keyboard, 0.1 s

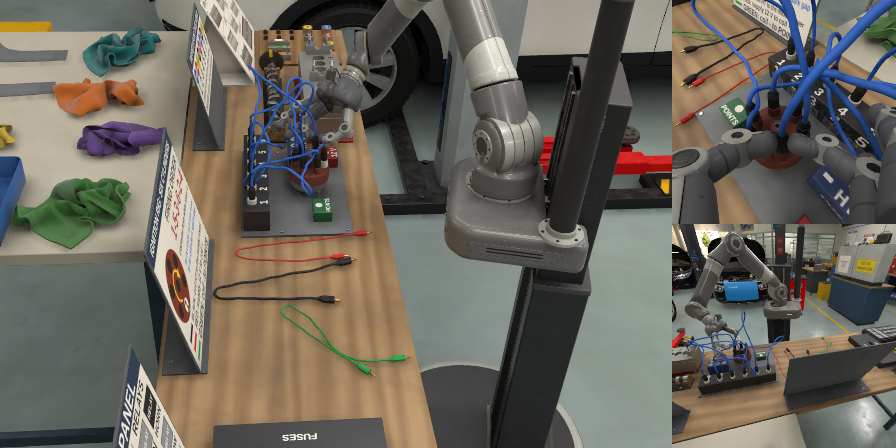R -17 1034 1742, -47 59 -66, -80 3 60, 9, tips 0 -19 158, 30 95 176, 0 14 161, -30 98 175. Base. Camera 1171, 2 60 80, 100 -3 0

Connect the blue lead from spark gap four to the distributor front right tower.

> f2 x9
